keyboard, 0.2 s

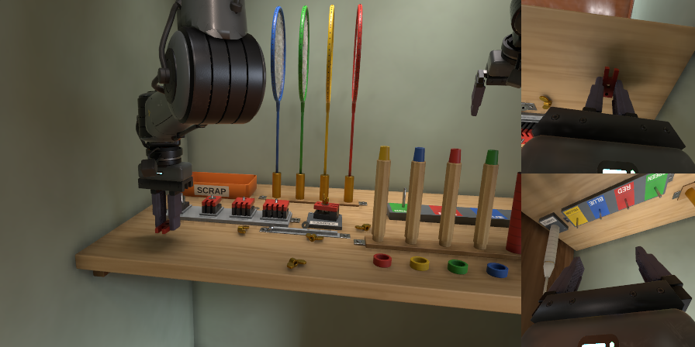R 499 50 831, 18 82 54, -94 -2 34, 94. L -186 278 768, 0 100 0, -96 0 27, 21. Base. Camera 318, 0 22 97, 100 -1 0

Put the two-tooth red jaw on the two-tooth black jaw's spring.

L> r13 w42 q2 x21
